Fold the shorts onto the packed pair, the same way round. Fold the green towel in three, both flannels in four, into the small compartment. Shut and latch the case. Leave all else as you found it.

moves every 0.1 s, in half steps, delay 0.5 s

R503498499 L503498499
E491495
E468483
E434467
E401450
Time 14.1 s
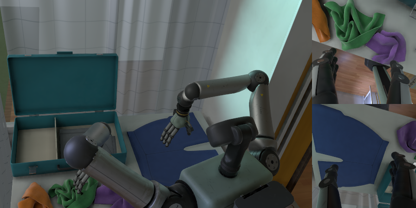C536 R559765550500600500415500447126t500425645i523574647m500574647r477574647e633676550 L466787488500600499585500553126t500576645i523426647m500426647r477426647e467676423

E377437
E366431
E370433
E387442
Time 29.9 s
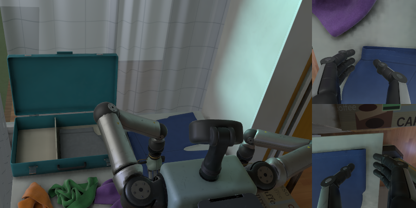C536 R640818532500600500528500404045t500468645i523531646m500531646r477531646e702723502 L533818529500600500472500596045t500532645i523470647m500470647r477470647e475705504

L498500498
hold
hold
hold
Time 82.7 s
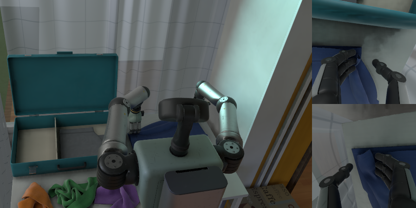C536 R595817669491594534527535410055t500463645i523535647m500536647r477535647e616729572 L505819620497599511472488595039t500530645i523472647m500473646r477472647e487724542

L498498496502500500500
hold
hold
hold
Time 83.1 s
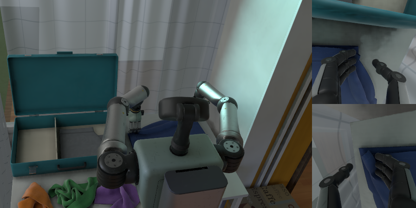C536 R594815673489591540526542413055t500463645i523535647m500536647r477535647e617729572 L504818622497599514472485595039t500530645i523472647m500473646r477472647e485724542

R500498496
hold
L499498494
hold
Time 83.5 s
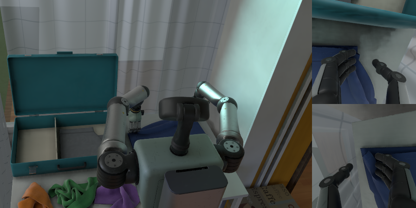C536 R594815673489591541526542413055t500463645i523535647m500536647r477535647e617729572 L504818622496599515473484595040t500530645i523472647m500472646r477472647e485723542

L499498494
hold
hold
R499484494 L499486494498500500500
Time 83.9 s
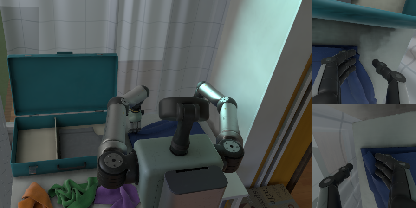C536 R594815674489591541526542413055t500463645i523535647m500536647r477535647e617729572 L504818622496599515473484595040t500530645i523472647m500472646r477472647e485723542

R499470492 L499474494496500498500
R497458488 L501464490494500497500
R494456481 L501458486492500497500t500502500i500499500m500498500r500498500
R492462479 L501458486492500499500t500505500i500495500m500495500r500495500
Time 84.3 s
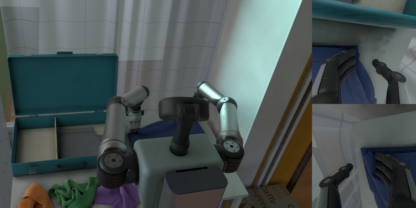C536 R594815674489591541526542413055t500463645i523535647m500536647r477535647e617729572 L504818621496599515473484595040t500530645i523472647m500472646r477472647e485723542

R490474475496500498500 L500464484494500499500t500509500i500492500m500491500r500491500
R487480471 L500470480494500497500t500511500i500489500m500489500r500489500
R483482464496500500500 L498468480494500497500t500512500i500489500m500489500r500489500
R482482458496500500500 L500470478
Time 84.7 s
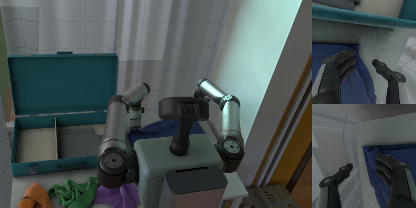C536 R593809672489591541526542413055t500463645i523535647m500536647r477535647e619726571 L505812621497599512473488595040t500530645i523472647m500472646r477472647e486721541

R483484452494500497500 L504472476496500500500
R479486448494500497500 L502476476494500499500
R477490443 L502480476494500497500t500501500
R475492443496500500500 L500484476494500497500
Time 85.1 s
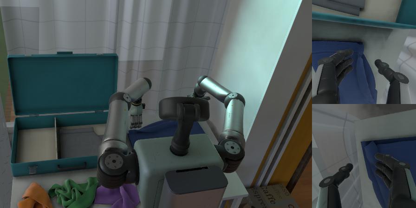C536 R591804667490591539526541412055t500463645i523535647m500536647r477535647e623721570 L505805618498600507472493596057t500538645i523463647m500463646r477463647e487717541

R477494447496500500500 L500488476
R480496456496500500500 L500492480496500500500
R487496469 L500496484
R492498481e496496502 L501498490
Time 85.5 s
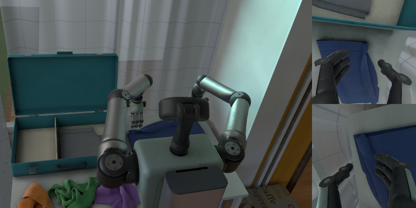C536 R587802657491593536526537411055t500463645i523535647m500536647r477535647e629717568 L506799614499600504472496596069t500544645i523458647m500458646r477458647e485712540

Re492496503 L499498494
hold
hold
hold
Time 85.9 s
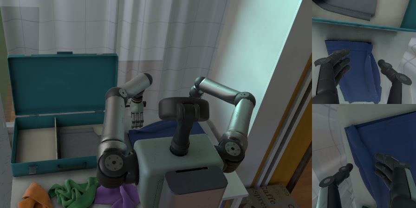C536 R583801647491594534526535410055t500463645i523535647m500536647r477535647e634715566 L506797610500600501472499596069t500544645i523458647m500458646r477458647e483710540

R501496486496500498500
R505496474490498495500
R508498463487498491500
R513498453483498488500
R513500449481498488500
